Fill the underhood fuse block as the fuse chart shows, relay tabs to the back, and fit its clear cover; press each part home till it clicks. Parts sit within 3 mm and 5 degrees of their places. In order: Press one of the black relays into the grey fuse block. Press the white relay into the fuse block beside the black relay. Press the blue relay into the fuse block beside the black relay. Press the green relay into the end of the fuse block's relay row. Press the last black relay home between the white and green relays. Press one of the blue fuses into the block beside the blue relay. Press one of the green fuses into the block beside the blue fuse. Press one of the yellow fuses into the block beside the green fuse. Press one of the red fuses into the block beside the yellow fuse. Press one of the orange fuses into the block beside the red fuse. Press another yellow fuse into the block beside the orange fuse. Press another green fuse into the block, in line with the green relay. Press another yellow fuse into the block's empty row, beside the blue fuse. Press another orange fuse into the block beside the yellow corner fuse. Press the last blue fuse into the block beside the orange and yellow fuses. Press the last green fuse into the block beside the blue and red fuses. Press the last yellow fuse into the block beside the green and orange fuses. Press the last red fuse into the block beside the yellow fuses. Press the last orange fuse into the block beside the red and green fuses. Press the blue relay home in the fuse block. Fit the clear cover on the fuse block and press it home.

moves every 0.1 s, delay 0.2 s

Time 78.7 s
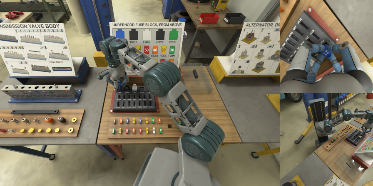C555 R468640367500600500498500600022t500480657i520500656m500521657r479500657e520572317 E529554

R500506500500501499500t500512494m500478488r521500488
R501512500500502499500
R500515499
R500513500
R500511500501500500500
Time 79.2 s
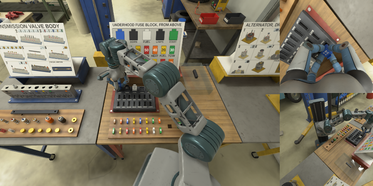C555 R468643367501600500499500600022t500480657i520500656m500521657r479500657e519573317 E529554

R500512500
R500514500
R500516500
R500515500t500513493i480500489m500479489r520500489
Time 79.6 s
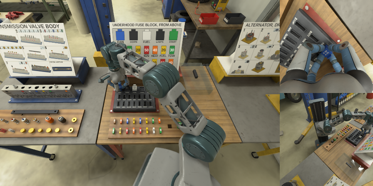C555 R468647368501600501500499600022t500480656i520500656m500521657r479500656e519574317 E529554

R500514500
hold
hold
R501508500t500507497i490500495m500489495r510500495
